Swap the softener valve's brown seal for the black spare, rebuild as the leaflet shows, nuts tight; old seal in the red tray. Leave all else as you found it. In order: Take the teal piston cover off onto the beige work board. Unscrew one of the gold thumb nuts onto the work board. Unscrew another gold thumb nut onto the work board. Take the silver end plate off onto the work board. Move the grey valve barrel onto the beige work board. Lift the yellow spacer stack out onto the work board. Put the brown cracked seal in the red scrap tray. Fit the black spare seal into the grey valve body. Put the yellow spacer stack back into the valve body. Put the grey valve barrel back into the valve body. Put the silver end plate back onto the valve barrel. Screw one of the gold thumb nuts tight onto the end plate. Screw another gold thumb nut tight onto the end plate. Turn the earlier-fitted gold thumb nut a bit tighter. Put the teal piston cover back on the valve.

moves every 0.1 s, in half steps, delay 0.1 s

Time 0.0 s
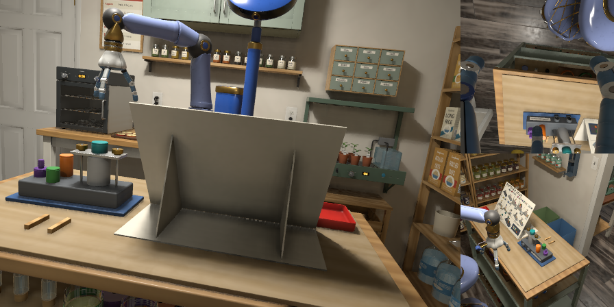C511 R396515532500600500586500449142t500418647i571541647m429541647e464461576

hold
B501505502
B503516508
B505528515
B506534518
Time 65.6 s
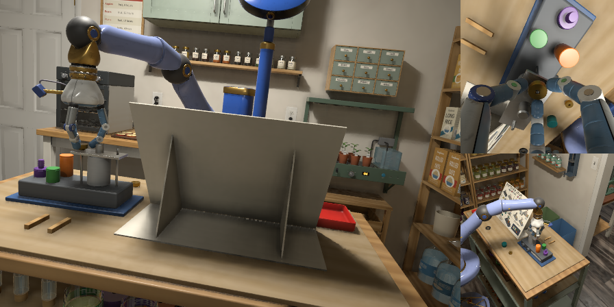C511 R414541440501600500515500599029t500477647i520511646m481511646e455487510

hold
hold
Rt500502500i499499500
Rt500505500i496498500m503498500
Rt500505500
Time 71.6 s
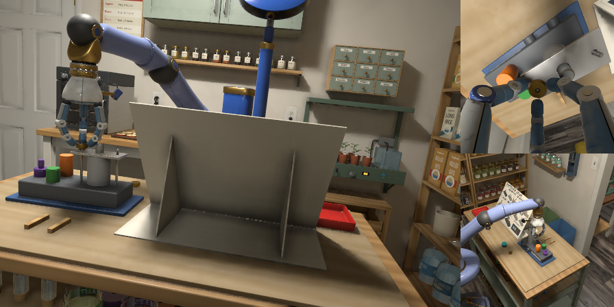C511 R414539440499600500527500404028t500478647i519511647m481511646e444489515

R498500500498622500500
R500498500500622500500
R500498500500622500500
R500500500500622500500
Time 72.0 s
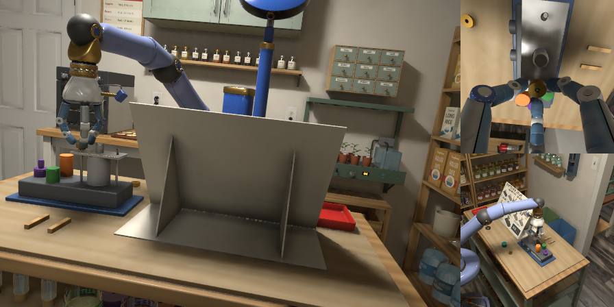C511 R414539440500600500442500419029t500478647i519511647m481511646e447488514

R500500502498622500500
R500498500498620502500
R500498500500620502500
R502500500500622500500e505502495
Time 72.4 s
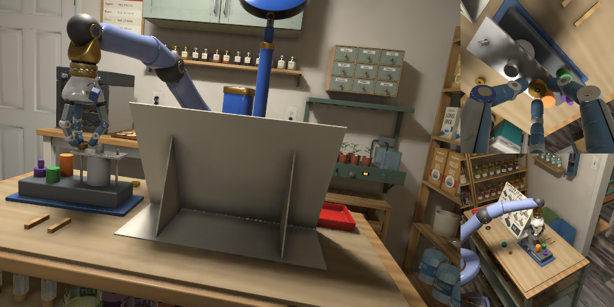C511 R414539440500600500400500495029t500478647i519511647m481511646e450487513

R500500500500622500500
R500500502498622500500
R500500500498624500500
R500502500500622500500
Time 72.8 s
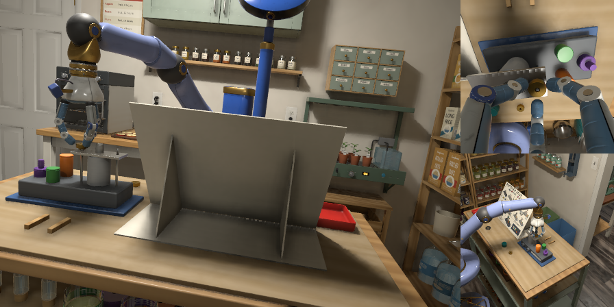C511 R414539440500600500433500574029t500478647i519511647m481511646e451487512

R500506500500616500500
R500510500500590502500
R500510500500562502500
R500508500500530500500
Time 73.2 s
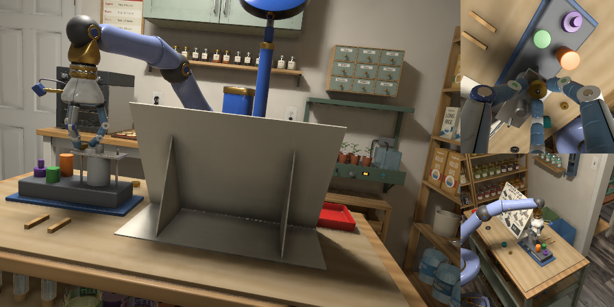C511 R414540440500600500512500599029t500478647i519511647m481511646e454487510

R500504500500510500500
hold
hold
Rt500504499i497498499m502499500
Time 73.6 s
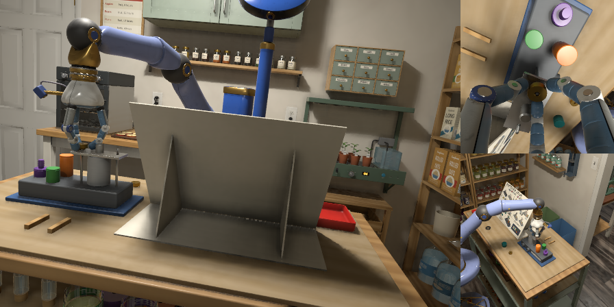C511 R414541440500600500521500598029t500478647i519511647m481511646e454487510

Rt500506499i495497499m504498500
Rt500506500i495497500
Rt500499500i501500500m504498500
Rt500502498i497498498m503498498
Rt500506497i492495496m507496496
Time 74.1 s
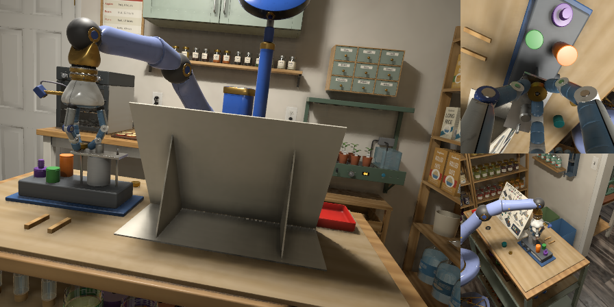C511 R414541440500600500520500598024t500480647i518510647m483510647e454487510

R500500500500494500500t500507497m507496496
R500498500500464500500
R500498500500430500500
R500498500500402500500i493494496
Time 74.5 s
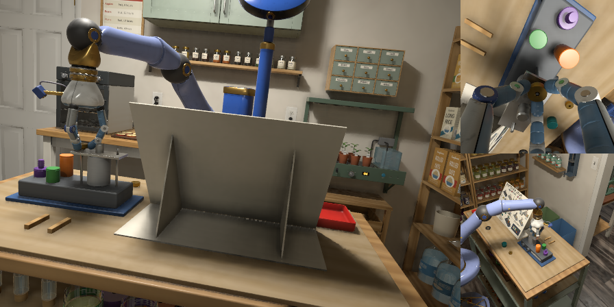C511 R414541440500600500503500600022t500481646i516510646m484509646e454487510

R502498500500386498500t500507497i492493496m508495496
R502498500502378498500t500508497i491493495m510495495
R502498500500378500500i490492495m510494495
R502498500500376500500
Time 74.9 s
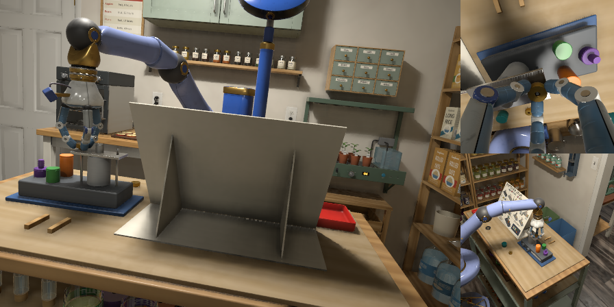C511 R414541440500600500421500562021t500482646i516510646m484510646e451487512

R502498500500376500500
R502500498502376498500e481506508
R504498499500378498500
R502500500500378498500
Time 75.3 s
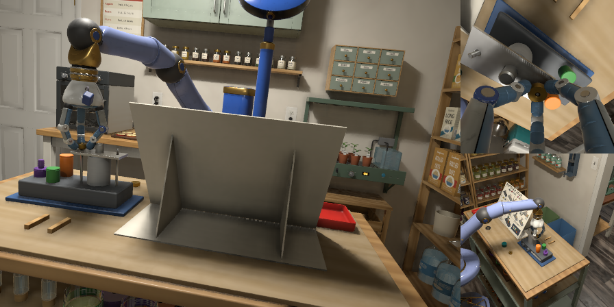C511 R414541440500600500403500477021t500482646i515510646m484509646e448487514

R504498499500376500500
R504500499502376500500
R504500499502376500500i492491495
R504498499500378498500
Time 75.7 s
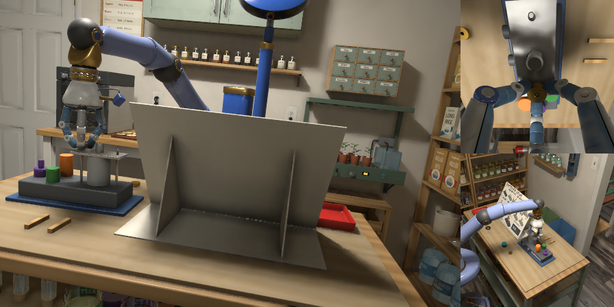C511 R414541440499600500448500415021t500482646i515510646m483509646e446487514

R504500501500378498500
R504500501500378500500t500508496i494491495m512496494
R504500501502378500500
R504500501502378500500e480510504
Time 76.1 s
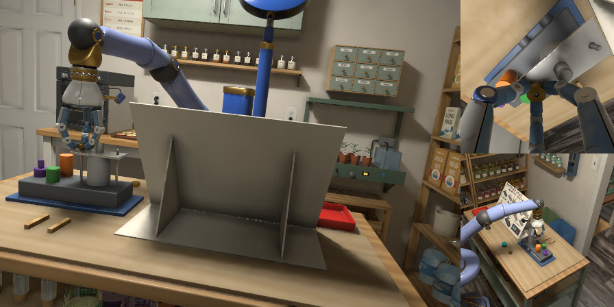C511 R414541440500600499544499410020t500481647i511512645m483508646e443488516

R502502502502378500500t500510496i499488497m512497495
R502502502500376500500
R502500502500376500500t500510496m510496496
R502500502500376500500m508495497
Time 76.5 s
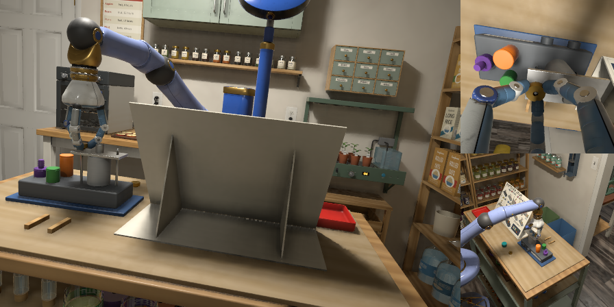C511 R415541440500600499594499467020t500480647i515508645m485509645e440490517

R502500502500378500500
R502502502500376500500
R502502500502376500500i494493496m506494496
R502502500502376500500
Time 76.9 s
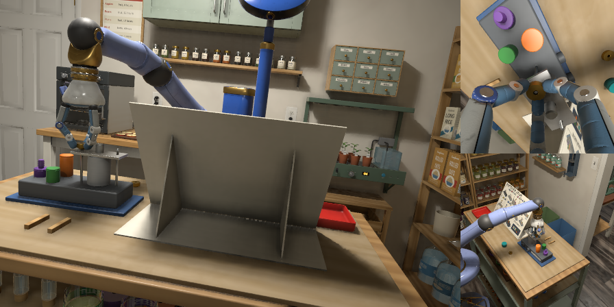C511 R415541440500600500585500553020t500480647i516507646m486509646e438491517

R502502500500384500500
R502504500500426500500
R502502498500472500500
Ri493492496m504494497
